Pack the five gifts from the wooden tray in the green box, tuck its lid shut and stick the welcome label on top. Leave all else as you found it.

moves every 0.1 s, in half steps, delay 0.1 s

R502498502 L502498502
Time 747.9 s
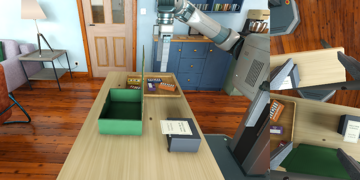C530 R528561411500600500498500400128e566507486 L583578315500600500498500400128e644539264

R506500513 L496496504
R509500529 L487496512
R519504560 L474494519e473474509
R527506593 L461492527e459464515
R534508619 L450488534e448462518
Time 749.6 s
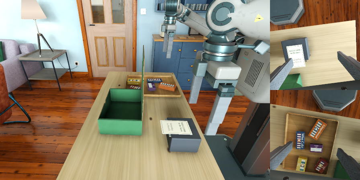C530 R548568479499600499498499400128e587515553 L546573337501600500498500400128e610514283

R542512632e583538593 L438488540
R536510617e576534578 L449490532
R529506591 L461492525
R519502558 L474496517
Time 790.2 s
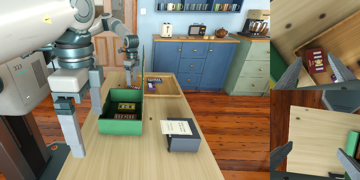C530 R471571318500600500505500600128e420524254 L494613462500600500541499591074e449527531

L496540500
L496550500498500500497
L496548498
L496540500500500500497
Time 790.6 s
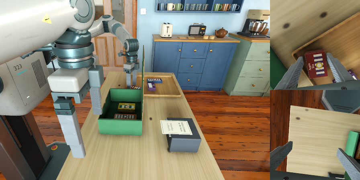C530 R471571318500600500505500600128e420524254 L494620462500600500541500591068e450531532

L498524498
hold
L500502500500500498500
L498498500500500498497
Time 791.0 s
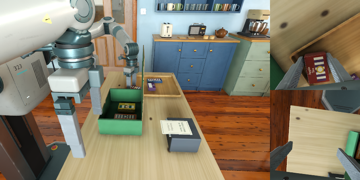C530 R471571318500600500505500600128e420524254 L494624462500600500541500591065e451532531

hold
L498498500500500500497
hold
L500498500500500500497
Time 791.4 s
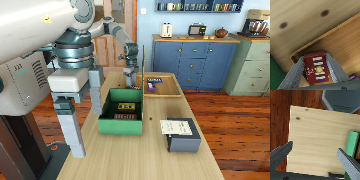C530 R471571318500600500505500600128e420524254 L494624462500600500541500591059e450533532

hold
L498498500
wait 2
L498482500
L498462500e496478496
L498428500e488460497
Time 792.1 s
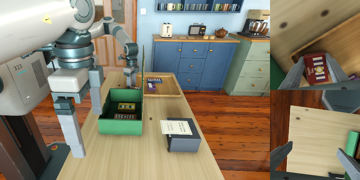C530 R471571318500600500505500600128e420524254 L494623462500600500541500591057e450532531

L498400496500498500500
L490382485500496500500
L482382470500492500500
L469412439500486500500
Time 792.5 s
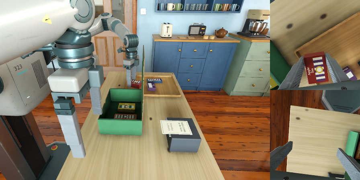C530 R471571318500600500505500600128e420524254 L494610461500600499541500591057e448525531

L461450408500478500500e529450440
L460482384500474502500e548456416
L465496373500472502500e557460401
L470502369500472502500e560468392
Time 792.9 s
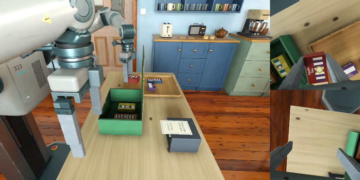C530 R471570318500600500505500600128e420524254 L488599449501600500531500595057e451517524

L476504366500472500500e559474384
L481504369500472500500e553476385
L483504377498472500500e545482388
L486502399498478500500
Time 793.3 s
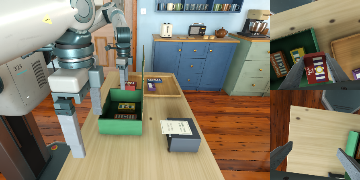C530 R471571318500600500505500600128e420524254 L484599427500600501515499599057e460511505

L489500425498484500500
L493500459
L496498482498496498500
hold
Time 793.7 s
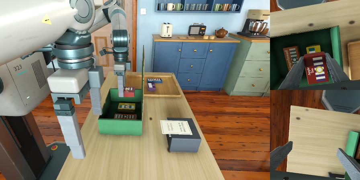C530 R471571318500600500505500600128e420524254 L482600412499600501504499600057e464509492

hold
hold
hold
L498512502
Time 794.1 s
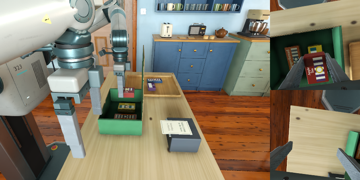C530 R471571318500600500505500600128e420524254 L482600412500600500504500600057e464509492

L498528502
L498554502
L498572502
L498578502e523540487
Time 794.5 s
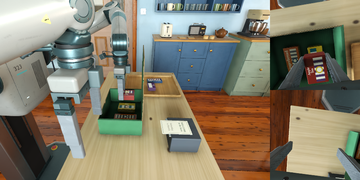C530 R471571318500600500505500600128e420524254 L482607412500600500504500600057e466513491

L498572502500498500500
L496550502
L496532502
hold
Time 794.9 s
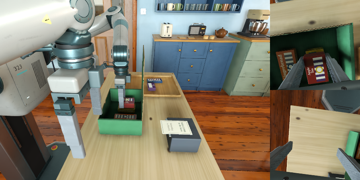C530 R471571318500600500505500600128e420524254 L482617412500600500503500600057e469517490

L500504502500500500511
hold
hold
hold
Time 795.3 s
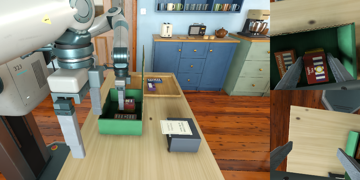C530 R471571318500600500505500600128e420524254 L482618412500600500503500600068e469518489

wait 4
L496500502
hold
hold
L498498502
hold
hold
L498478502
L498454502
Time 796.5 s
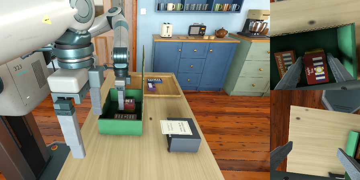C530 R471571318500600500505500600128e420524254 L482618412500600500503500600068e469518490

L499416506
L502392518e467448526
L508400553e458456557
L515426593500498500500e452476586
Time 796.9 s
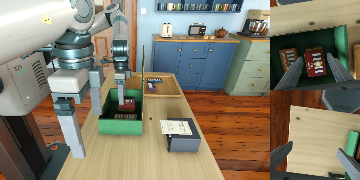C530 R471571318500600500505500600128e420524254 L482608413500600500503500600068e466513492

L523462628e451504613
L525484644500496500500e448520619
L528496650500496500500e445528617
L528500650e443534611
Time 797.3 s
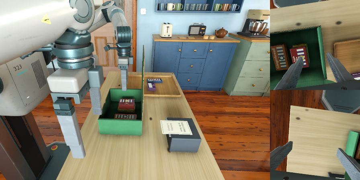C530 R471571318500600500505500600128e420524254 L486598430500600500502500600068e458511508

L532500649500496500500e440534604
L535500647502496500500
L547500643502496500500
L560500636502496500500
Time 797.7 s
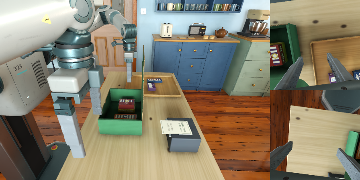C530 R471571318500600500505500600128e420524253 L492598454500600499500501600068e448516526

L579500626502496500500e478530537
L594500616502496498500e496524517
L609500602502496498500e515518494
L617504591502496498500e535520476
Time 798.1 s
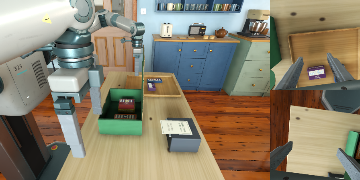C530 R471571318500600500505500600128e420524254 L504599475500600499498501600068e443522535

L622514582502496500500e550522460
L624526574502496498500
L608546562
L586564546
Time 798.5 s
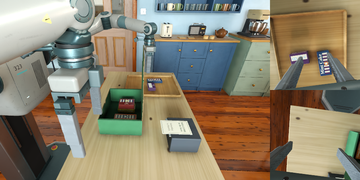C530 R471571318500600500505500600128e420524254 L526601491499600499495501600068e451527529

L556566528502498498500
L530558515
L513536505
L502518500
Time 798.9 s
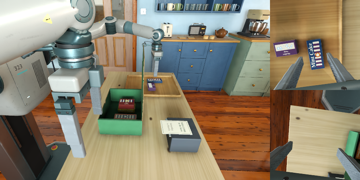C530 R471571318500600500505500600128e420524254 L535611496499600499495501600068e455532526

hold
hold
hold
hold
